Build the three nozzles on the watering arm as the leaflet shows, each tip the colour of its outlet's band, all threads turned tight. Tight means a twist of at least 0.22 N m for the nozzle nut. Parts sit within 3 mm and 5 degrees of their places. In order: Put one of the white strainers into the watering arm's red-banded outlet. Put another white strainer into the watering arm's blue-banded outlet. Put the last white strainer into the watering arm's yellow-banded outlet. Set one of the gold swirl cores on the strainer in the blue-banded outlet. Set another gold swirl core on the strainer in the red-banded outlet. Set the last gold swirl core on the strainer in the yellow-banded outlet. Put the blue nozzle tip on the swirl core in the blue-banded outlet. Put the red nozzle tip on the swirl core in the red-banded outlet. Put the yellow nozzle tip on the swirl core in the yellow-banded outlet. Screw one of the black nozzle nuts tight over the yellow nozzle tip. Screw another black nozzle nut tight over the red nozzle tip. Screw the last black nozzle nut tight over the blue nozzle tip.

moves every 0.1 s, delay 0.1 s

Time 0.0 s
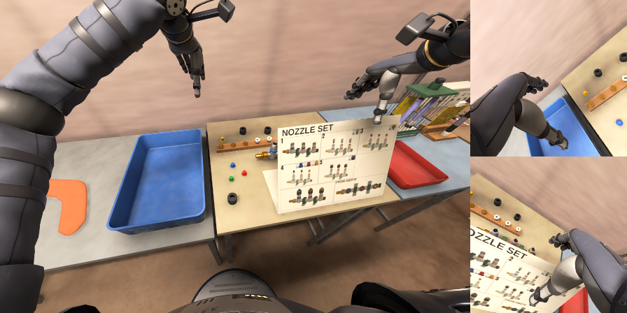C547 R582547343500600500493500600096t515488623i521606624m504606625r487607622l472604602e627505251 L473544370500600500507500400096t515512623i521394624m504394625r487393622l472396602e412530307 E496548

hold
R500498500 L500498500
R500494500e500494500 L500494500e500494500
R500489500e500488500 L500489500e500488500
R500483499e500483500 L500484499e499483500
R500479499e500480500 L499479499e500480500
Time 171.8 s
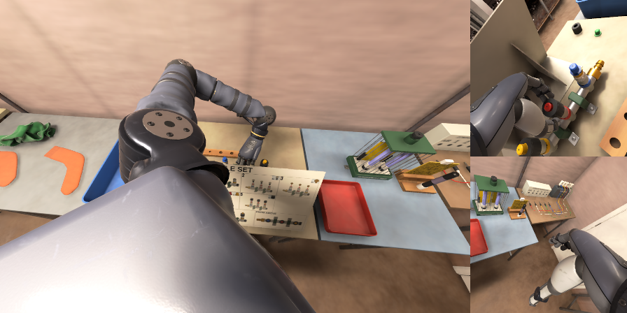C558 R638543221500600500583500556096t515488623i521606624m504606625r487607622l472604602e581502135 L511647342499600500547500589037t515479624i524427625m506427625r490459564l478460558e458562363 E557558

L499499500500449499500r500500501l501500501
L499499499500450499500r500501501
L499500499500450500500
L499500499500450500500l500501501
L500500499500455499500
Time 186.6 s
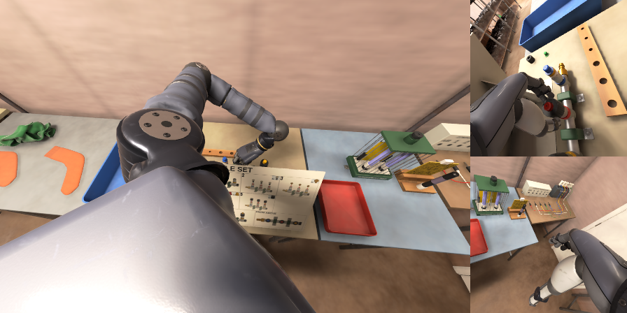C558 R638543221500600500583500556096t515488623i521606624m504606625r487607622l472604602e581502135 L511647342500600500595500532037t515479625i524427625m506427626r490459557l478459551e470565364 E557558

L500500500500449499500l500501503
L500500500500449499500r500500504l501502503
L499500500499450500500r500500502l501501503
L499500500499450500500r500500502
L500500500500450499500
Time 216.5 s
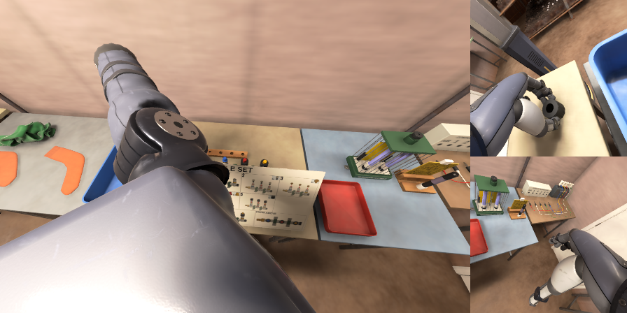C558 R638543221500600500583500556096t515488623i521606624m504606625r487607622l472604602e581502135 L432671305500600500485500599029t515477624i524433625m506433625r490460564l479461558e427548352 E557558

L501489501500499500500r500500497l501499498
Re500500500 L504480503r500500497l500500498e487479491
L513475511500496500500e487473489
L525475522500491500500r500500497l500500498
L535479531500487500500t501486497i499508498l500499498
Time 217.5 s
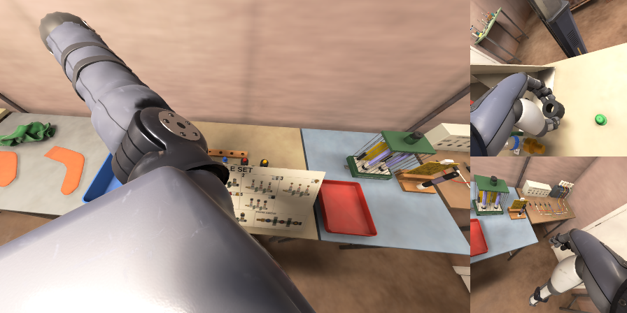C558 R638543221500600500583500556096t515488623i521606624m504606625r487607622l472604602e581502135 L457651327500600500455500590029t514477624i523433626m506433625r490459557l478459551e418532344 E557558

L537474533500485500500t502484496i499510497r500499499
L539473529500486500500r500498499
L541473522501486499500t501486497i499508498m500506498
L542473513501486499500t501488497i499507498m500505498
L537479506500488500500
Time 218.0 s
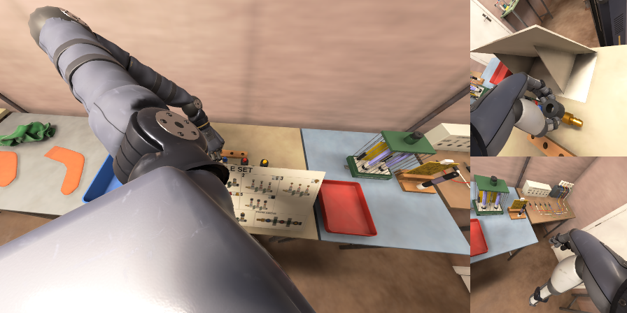C558 R638543221500600500583500556096t515488623i521606624m504606625r487607622l472604602e581502135 L480635343500600501431500573029t515478624i524434625m507434625r490457556l478458551e417529342 E557558

L529489501500491500500
L518497500500495500500t501488498m499504499
L508500500i499506498
L501501500500499499500
L499501500
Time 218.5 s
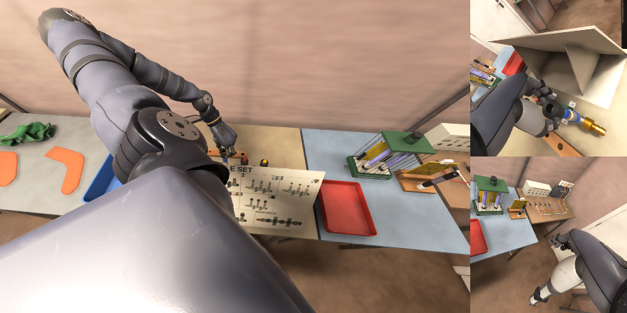C558 R638543221500600500583500556096t515488623i521606624m504606625r487607622l472604602e581502135 L489632343500600500425500566029t515478624i524433625m506434625r490457556l478458551e418530344 E557558

hold
hold
L501505500
L502511500
L502515500
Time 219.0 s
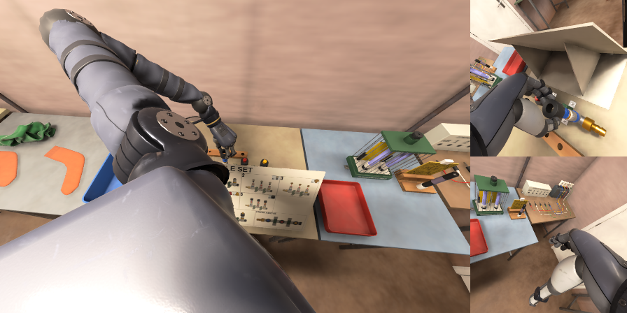C558 R638543221500600500583500556096t515488623i521606624m504606625r487607622l472604602e581502136 L489634344501600500425500566029t515477624i524433625m506434625r490457556l478458551e418531345 E557558

L500517500
L499516500
L500514499
L500512499
L500511500
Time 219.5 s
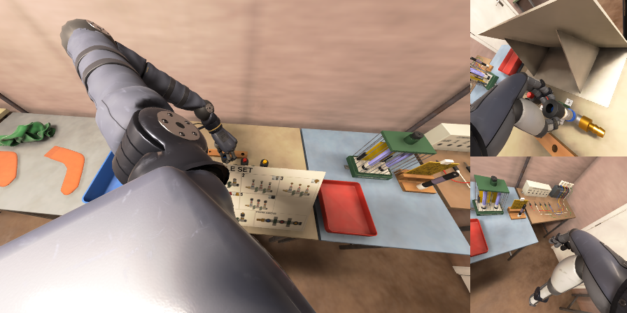C558 R638543221500600500583500556096t515488623i521606624m504606625r487607622l472604602e581502135 L489642343501600500425500566029t515477624i524433625m506434625r490457556l478458551e422536348 E557558

L500509500
L500507500
L500506500
L500505500
Lt501487497i499507498
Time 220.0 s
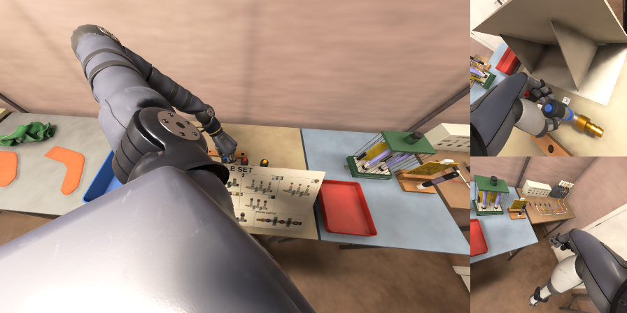C558 R638543221500600500583500556096t515488623i521606624m504606625r487607622l472604602e581502135 L489647343501600500425500566029t515478624i524434625m506434625r490457556l478458551e423538350 E557558

Lt501485496i499508498m501505498
Lt501483496i499509498
Lm500506498
L500501500500502500500t501482496
L499500500500508501500
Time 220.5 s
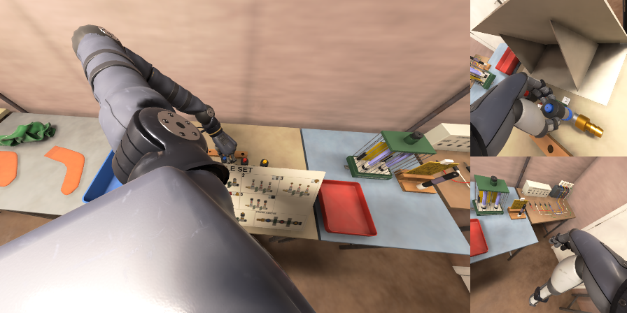C558 R638543221500600500583500556096t515488623i521606624m504606625r487607622l472604602e581502135 L489647343501600500425500566028t515478624i524434625m506435624r490457556l478458551e424539350 E557558

L498499501500515501500
L498500501500523500500
L499500500500530500500t501489498i498507498m500504499
L499500500500539500500
L499500501500547501500
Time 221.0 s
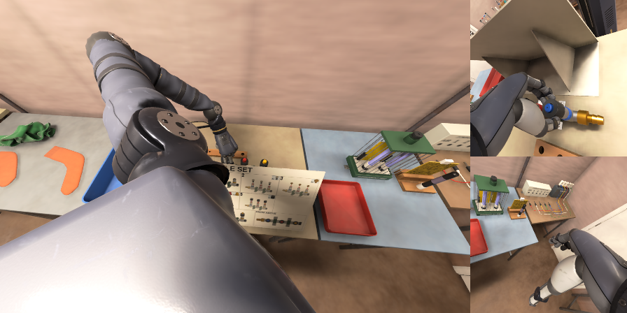C558 R638543221500600500583500556096t515488623i521606624m504606625r487607622l472604602e581502135 L489646343501600500465500594029t515477624i524433625m506434625r490457556l478458551e428544354 E557558

L500500501500550501500
L500500501500550501500t500489498
L500500501500549500500t500487497i499509498m501505498e526517511
L500500501501550500500t500486497i499510498m500506498
L500500501501550500500t500484496i499511497m500507497
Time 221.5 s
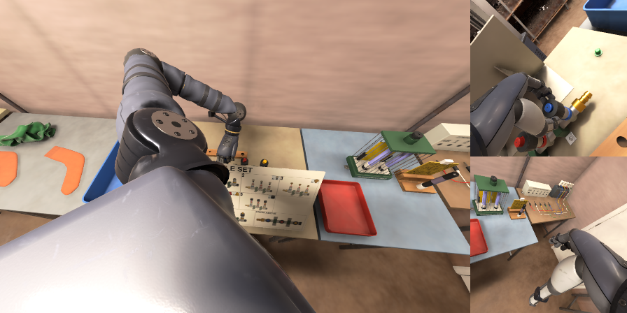C558 R638543221500600500583500556096t515488623i521606624m504606625r487607622l472604602e581502135 L488647344501600500546500589029t515477624i524433625m506433625r490457556l478458551e438553359 E557558

L500500500500550501500
L500500501500550501500
L501500501500550500500m500507498
L501500500501550500500
L501500500501546500500
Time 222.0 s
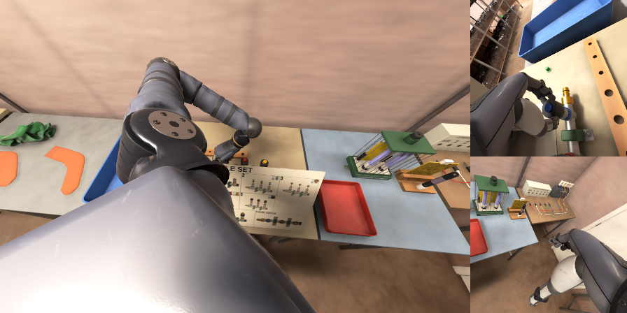C558 R638543221500600500583500556096t515488623i521606624m504606625r487607622l472604602e581502135 L488647344500600500599500515028t513476624i524433625m506433625r490457556l478458551e449560362 E557558

L501500500500529500500
Lt503485496
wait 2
Lt501492499i499505499m500504499
Lt499500500i500501500m500501500
Lt500501500i500499500m500498500
L501500500500495499500t500502500i500497500m500497500
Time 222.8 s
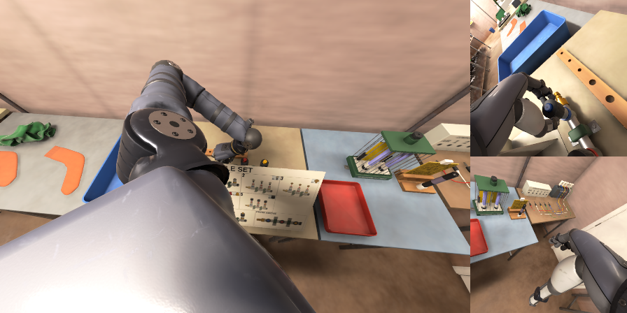C558 R638543221500600500583500556096t515488623i521606624m504606625r487607622l472604602e581502135 L489647344499600500598501480030t513477624i524433626m506432625r490457556l478458551e451562362 E557558

L500500500500477499500t500503500i500497500m500497500
L500500499500459499500t500502500
L500500499499450500500
L499500500499449500500
L499500500500449500500
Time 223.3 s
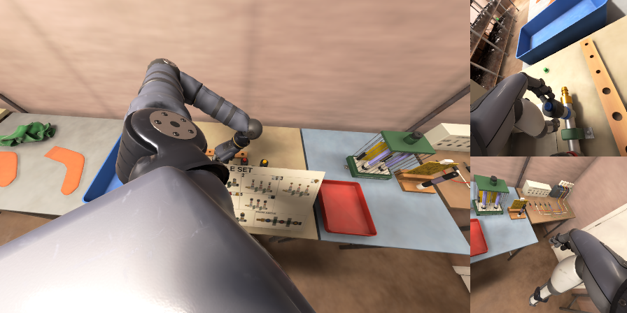C558 R638543221500600500583500556096t515488623i521606624m504606625r487607622l472604602e581502135 L489647344500600500595500530036t513480624i525429626m506429626r490457556l478458551e448560361 E557558

L499500500500449500500t501500500i500498500m500499500r500501502l500501501
L500500500500449499500i499498500r500500504l500500503
L500500500500450499500t501499500r500501504l500501503
L500499500500450499500r500503504l501502506
L499500500500449499500r500503504
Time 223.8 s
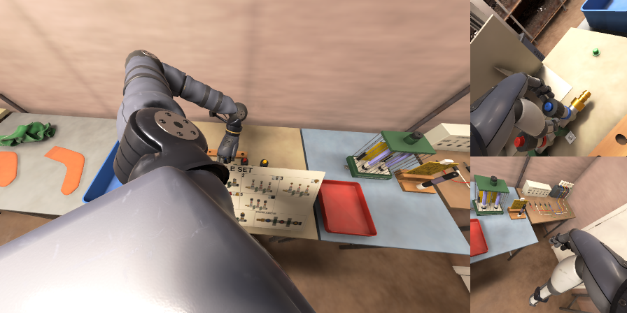C558 R638543221500600500583500556096t515488623i521606624m504606625r487607622l472604602e581502135 L489647344500600500531500595037t514480624i524427626m506428626r490457559l478459554e438553358 E557558

L499500499500449499500r500502504l500500503
L499500499500450500500r500500502l500500502
L499500499500450500500r500500502e478477486
L499500499500449499500
L500500499500449499500r500500502
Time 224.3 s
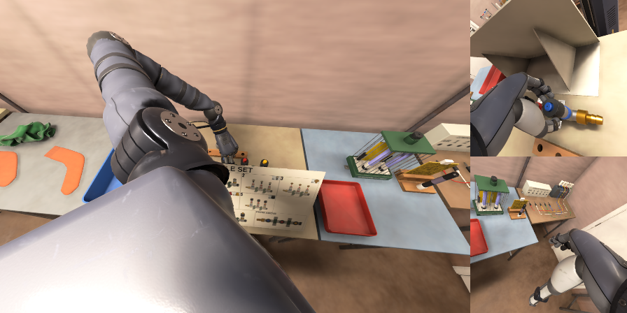C558 R638543221500600500583500556096t515488623i521606624m504606625r487607622l472604602e581502135 L489646344499600500440499580037t514479624i524427626m506428626r490460564l478461559e426541352 E557558

L499500498500453500500r500499501
L499500498501471500500
L499500499501490499500
hold
hold
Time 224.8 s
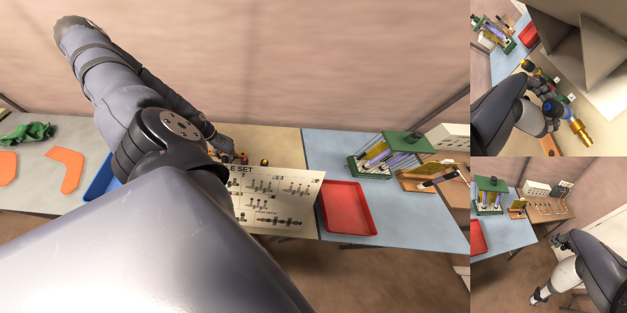C557 R638543221500600500583500556096t515488623i521606624m504606625r487607622l472604602e581501136 L488646344500600500404500528037t514479624i524427626m506428626r490460566l478461559e420534347 E557558

L501500499t501496501i500506500m501505500
L501500498500501500500
Lt501495500i500506500m500505500
L501500499500505500500t501495499i500502499m500501499
L501500499500522500500t501488497i499504498m500504498r500500498l501500498
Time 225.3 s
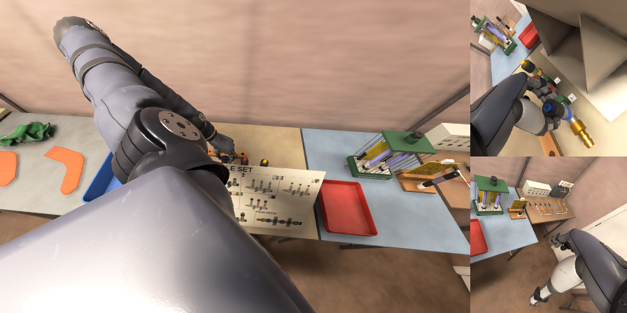C558 R638543221500600500583500556096t515488623i521606624m504606625r487607622l472604602e581501135 L489646344500600500404500528031t514478625i524431626m506431626r490460566l478461559e420534347 E557558

L500500499500540500500t502482495i499507498m500506497r500500497
L500500500500549500500t501481495m500506498r500500497l501499497
L501500500500552501500t501481495i499508498m500508497r500500497
L501500499500552501500i499509498r500500497l501500498
L501500499500552500500r500500497l500500498
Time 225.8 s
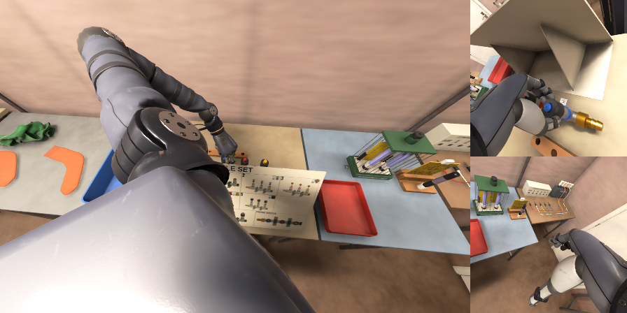C558 R638543221500600500583500556096t515488623i521606624m504606625r487607622l472604602e581501135 L489646343500600500444500583029t516476624i524432625m506432625r490460562l479460556e426541352 E557558

L501500499500552500500t500482495r500500497l500500498
L501500499500552501500e528521514
L501500500500551501500i499508498m499507498r500499497l500499498
L501500500500552501500
L501500499500552500500
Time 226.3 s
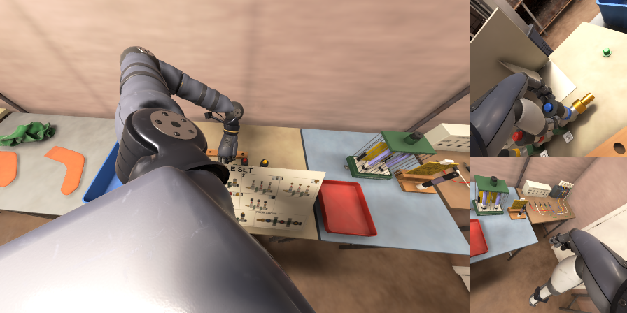C558 R638543221500600500583500556096t515488623i521606624m504606625r487607622l472604602e581502135 L489647343500600500543500590029t516476624i524432625m506432625r490459558l479459553e441555359 E557558

L501500499500552500500m500507498r499499499l500499498
L501500499500552500500
L501500499500552500500
L501500499500551500500t499482496r500498499
L501500499501548500500
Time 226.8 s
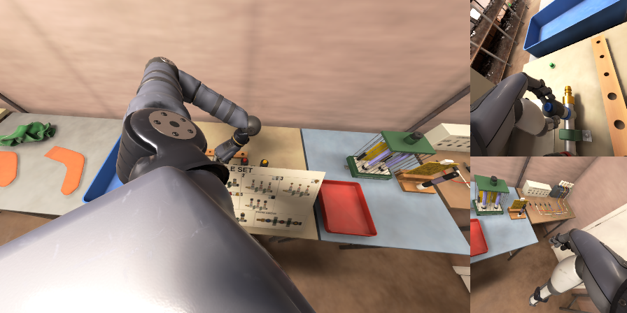C558 R638543221500600500583500556096t515488623i521606624m504606625r487607622l472604602e581502135 L489647343500600500597500526029t516476624i524432625m506432625r490458557l478458551e449560361 E557558

L501500499501531500500
hold
hold
Lt499487497i499507498m500507498
Lt500496499i500502499m500502499
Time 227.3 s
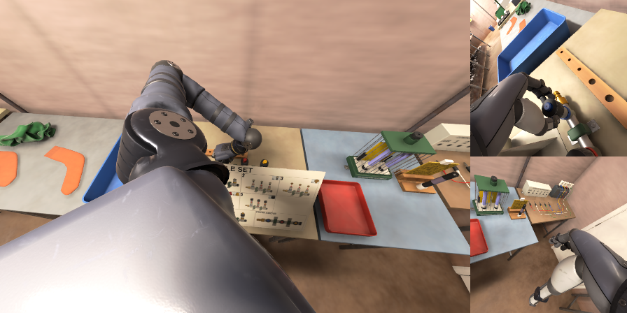C558 R638543221500600500583500556096t515488623i521606624m504606625r487607622l472604602e581502135 L489647343500600500598500481029t515475625i524431625m506431625r490457556l478458551e451562361 E557558

L500499499t500501500i500499500m500499500
L500499500500496500500t500502500i500498500m500498500
L500500500500478500500t500503500i500497500m500497500
L500500500500460500500t500503500i500497500m500497500
L500500500500451500500m500498500r500501501l500500501
L500500500500449500500r500500503l500501501
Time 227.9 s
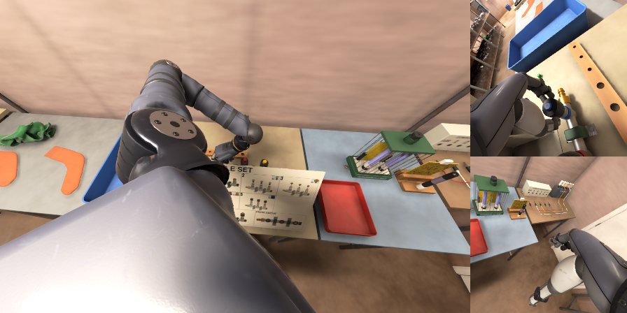C558 R638543221500600500583500556096t515488623i521606624m504606625r487607622l472604602e581502135 L489647343500600501599500511036t515479625i524427625m506428625r490457556l478458551e449561362 E557558

L500500500500449499500i499500500r500502505l501502505
L499499500499449499500r500501503l501503505
L499499501499449499500r500502506l501501505
L500500501500450500500l500500504
L500500500500450500500r500501504
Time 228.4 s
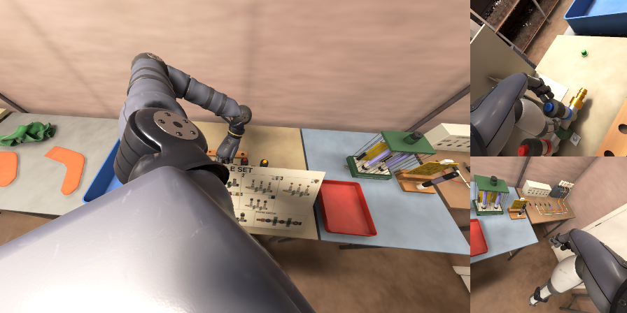C558 R638543221500600500583500556096t515488623i521606624m504606625r487607622l472604602e581502135 L489647343500600500548500588038t515480625i523427625m506427625r490459562l479461556e440555359 E557558

L500500500500449499500l500500502
L499500500500449499500r500500501
L499500500500450499500
L499500499500450500500e478477486
L499500499500450500500
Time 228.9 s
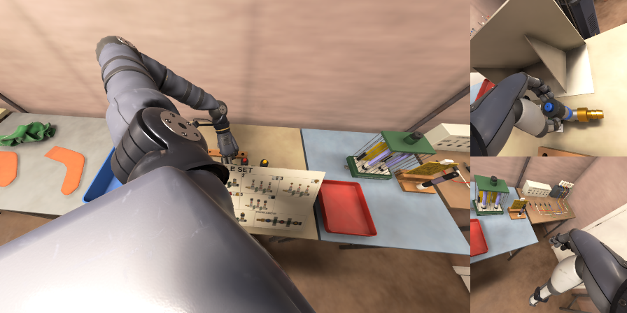C558 R638543221500600500583500556096t515488623i521606624m504606625r487607622l472604602e581502135 L489647344500600500456500590038t515480625i523427625m506427625r490460566l478461559e428544353 E557558

L500499499501449499500
L499499499501453500500t500499500
L498500499500471500500
L499500499500490499500
hold
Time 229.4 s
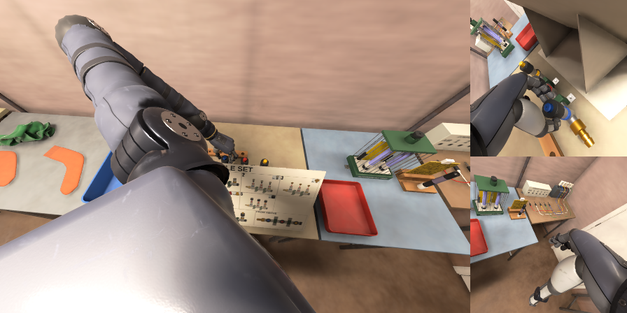C557 R638542221500600500583500556096t515488623i521606624m504606625r487607622l472604602e581501136 L489646344499600500404499529037t515479625i523427625m506427625r490460566l478461559e421534347 E557558

hold
L500501500t500495500i500504500m500505500
Lt500494500i500505500
L500501499500501500500t500499500i500505500m500505500
L501501499500505500500t500498500i500501500m500501500
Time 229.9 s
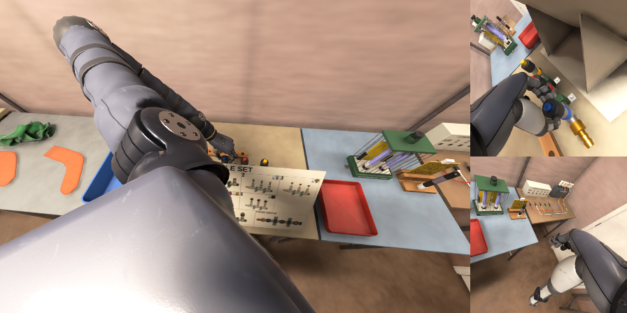C558 R638542221500600500583500556096t515488623i521606624m504606625r487607622l472604602e581501135 L489646344500600500404500528032t515477625i523430625m506430626r490460566l478461559e420534347 E557558

L501501500500522500500t500491498i500503499m500503498r500500499l501500499
L500500500500540500500t501483496i500505499m500506498r500500497l501500497
L500500500500549500500t501480494i499507498m500507497
L501500500500551500500t500482495r500500497l501500497
L501500500500552500500t500482495i499508498m500508497r500500497
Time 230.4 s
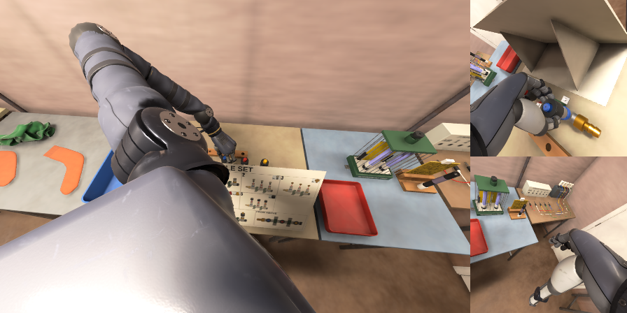C558 R638542221500600500583500556096t515488623i521606624m504606625r487607622l472604602e581501135 L489646343500600500429500570029t516476624i524432625m506432625r490460563l479461557e424538350 E557558

L501500499500552501500m500508498l500500498
L501500499500552501500r500500497l500500498e526523515
L501500499500552500500l500500498
L501500500500552500500r500499497l500499498
L501500499500552500500
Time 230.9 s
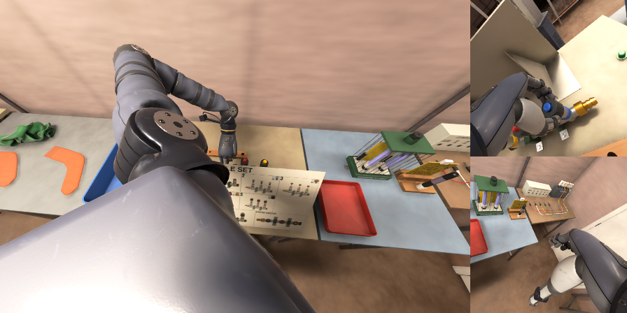C558 R638543221500600500583500556096t515488623i521606624m504606625r487607622l472604602e581502135 L488648343500600500516500599028t517476624i524432625m506432625r490460559l479461554e436551357 E557558

L501500499500552500500
L501500499501551500500t499482495r500499499l500499499
L501500499501551501500
L501500499500552501500e518508505
L501500499500552500500t498482495r499499499l500499499
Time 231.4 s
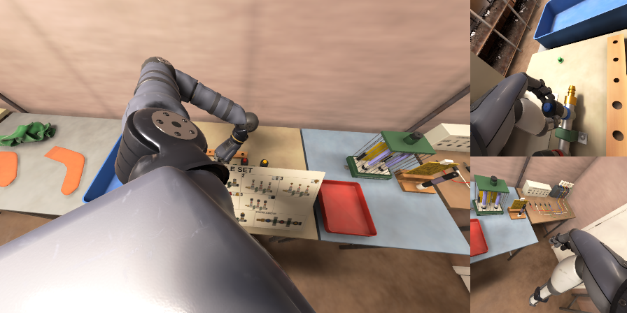C558 R638544221500600500583500556096t515488623i521606624m504606625r487607622l472604602e581502135 L488648344500600500590500544028t517476624i524432625m506432625r490458557l478459552e447560361 E557558

L501500499500549500500
L500499499500531500500
hold
L500500499500502500500
hold
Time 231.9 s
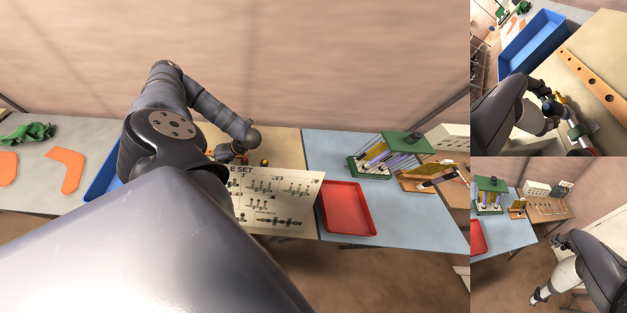C558 R638543221500600500583500556096t515488623i521606624m504606625r487607622l472604602e581502135 L489647344500600500598500481028t516475624i524432625m506432625r490458556l478458551e451562362 E557558

Lt499487497i499506499m500506498
Lt500496499i500502499m500502499
Lt500501500i500499500m500499500
L500499499500499500500t500502500i500498500m500498500
L500499500500496500500t500503500i500497500m500497500
L500500500500478500500
L500500500500460500500m500498500
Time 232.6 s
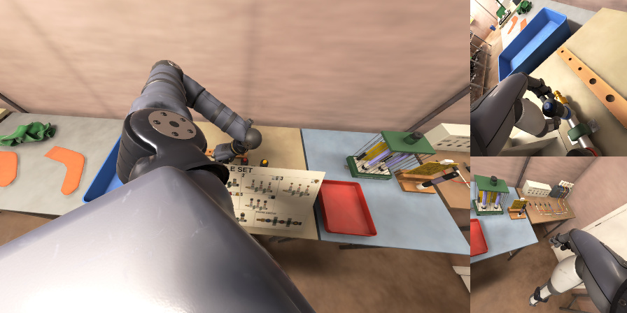C558 R638543221500600500583500556096t515488623i521606624m504606625r487607622l472604602e581502135 L489647343500600500599500483034t516478624i524429625m506429625r490458556l478458551e451562362 E557558

L500500500500451500500t499500500r500502503l500500503
L500500501500449500500t499500500r500502506l501502505
L500500501500449500500l501502506
L499500500500449499500l500501503
L499500499500450499500r500500502l500500502
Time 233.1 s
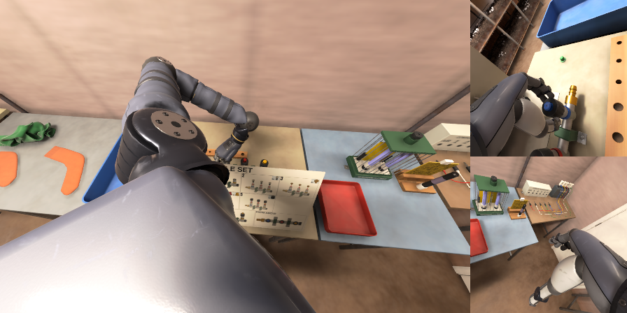C558 R638543221500600500583500556096t515488623i521606624m504606625r487607622l472604602e581502135 L489647343499600500577500564037t516479624i524428625m506427625r490460561l478460556e445559360 E557558

L500499500500450500500r500500502l500500502
L500499500500449500500
L499500500500449499500r500500502
L499500500500450499500r500500502l501501501
L499500500500450499500
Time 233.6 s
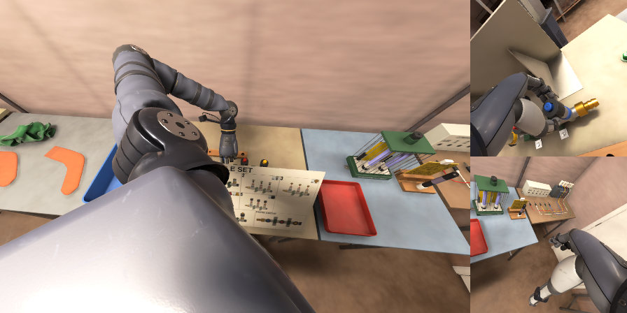C558 R638543221500600500583500556096t515488623i521606624m504606625r487607622l472604602e581502135 L489647343500600500493500600037t516479624i524428625m506427625r490460564l478460559e433549356 E557558

L499500499500450499500
L499500499500449500500e480478486
L499500499500449500500
L500500499501453499500
L498500498501471500500
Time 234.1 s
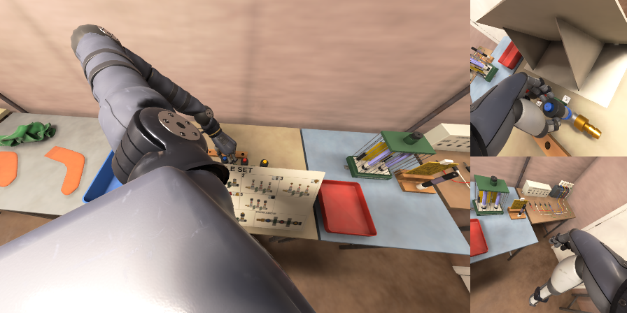C558 R638544221500600500583500556096t515488623i521606624m504606625r487607622l472604602e581502135 L489647344500600500414500552037t515479624i524428625m506427625r490460566l479461559e423537349 E557558

L499500499500490500500
hold
hold
hold
hold
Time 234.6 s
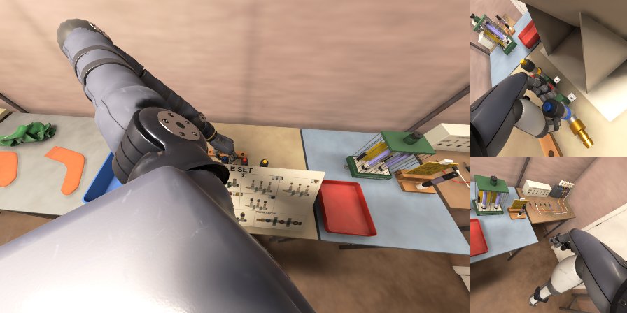C558 R638544221500600500583500556096t515488623i521606624m504606625r487607622l472604602e581502135 L489647344500600500404500528037t515479624i524428625m506427625r490460566l479461559e420535347 E557558

L500499498t500495500i500504500m500505500
hold
L500500499500501500500t500499500i500504500m500505500
L500500500500505500500t500498499i499500500m500501499
L500500500500522500500t500491498i499503499m500504498r500500499l500500499
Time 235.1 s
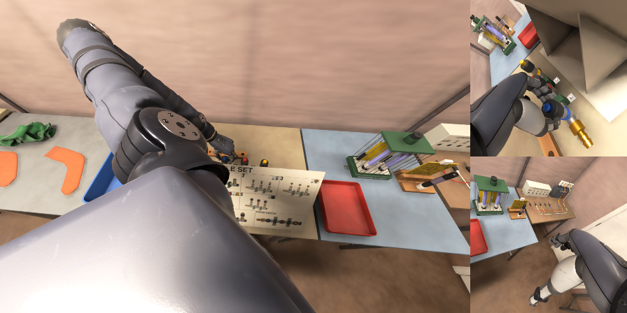C558 R638544221500600500583500556096t515488623i521606624m504606625r487607622l472604602e581502135 L489647343500600500404500529031t515478624i524431625m506431626r490460566l479461559e421535347 E557558

L500500499500540500500t501484497i499505499m500506498r500500497l500500497
L501500500500549500500t500487497i500504499m500505498l501500497
L501500500500551500500t500486497i500504499m500506498r500500497
L501500499500551500500t500485497i499506499m500507498r500500497l501499498
L501500499500551500500t500484496l500500498
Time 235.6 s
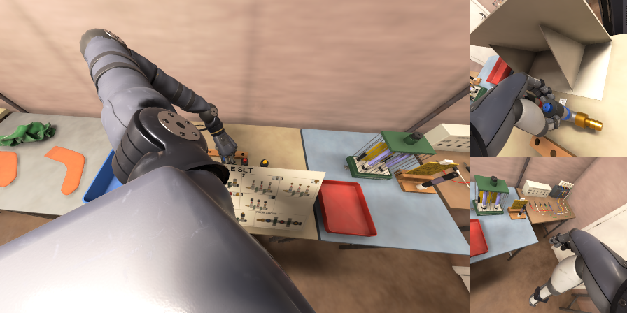C558 R638543221500600500583500556096t515488623i521606624m504606625r487607622l472604602e581502135 L489647343500600500444500583029t516476624i524432625m506432625r490460563l479461557e426542352 E557558

L501500499500551501500r500500497l500500498
L501500499500551501500l500500498
L501500499500552500500t499483496r500499497l500499498
L501500499500552500500
L501500498500551501500
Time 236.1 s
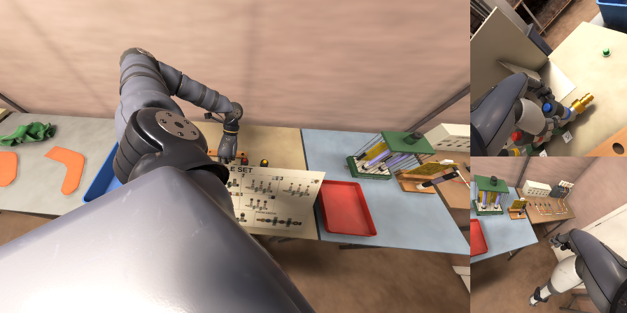C558 R638544221500600500583500556096t515488623i521606624m504606625r487607622l472604602e581502135 L488647343501600500535500594029t516476624i523432625m506432625r490460559l479460553e438554358 E557558

L501500498500551501500t499484496r500499499l500499498e523514507
L501500498500552500500
L501500498500552500500
L501500498500551500500t498484496r500499499
L500500498500548500500
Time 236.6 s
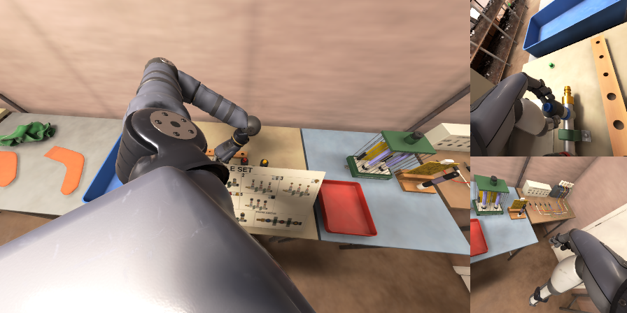C558 R638543221500600500583500556096t515488623i521606624m504606625r487607622l472604602e581502135 L488647344500600500599500517029t516476624i523432625m506432625r490459557l478459551e449561361 E557558

L500500498500531500500
hold
L500500498
hold
Lt499489497i500505498m500506498r500499500
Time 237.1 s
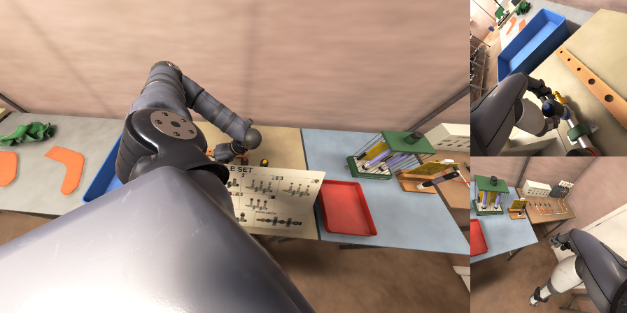C558 R638543221500600500583500556096t515488623i521606624m504606625r487607622l472604602e581502135 L489647343500600500598500481029t516475624i524431625m506431625r490457556l478459551e450562361 E557558

Lt499496499i500502499m500502499
Lt500501500i500499500m500499500r500501500
Lt500502500i499498500m500498500r500501500
L500499499500496500500t500503500i499497500m500497500
L500499499500478500500
L500500500500459500500
L500500500500451500500r500502502l501502502
